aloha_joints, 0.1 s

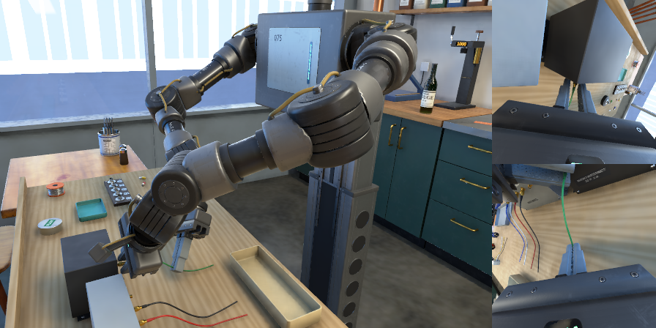R joints 63 2 -108 82 -12 -40 -51, 530 153 26, 51 55 -66, 31 -83 -46, 1. L joints 77 32 -105 73 -31 17 -43, 638 154 72, 18 -62 -76, -3 -78 63, 15. Torso joints 843. Base. Camera 758 802 512, -49 -80 -34, -86 52 2
[1.340, 0.558, -1.837, 1.266, -0.541, 0.297, -0.752, 0.14, 1.092, 0.029, -1.877, 1.436, -0.218, -0.700, -0.898, 0.01, 0.843, 0.000, 0.000, 0.000]

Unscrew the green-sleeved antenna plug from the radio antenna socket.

[1.475, 0.424, -1.951, 1.319, -0.751, 0.068, -0.647, 0.20, 1.093, 0.031, -1.876, 1.438, -0.219, -0.701, -0.897, 0.00, 0.843, 0.000, 0.000, 0.000]
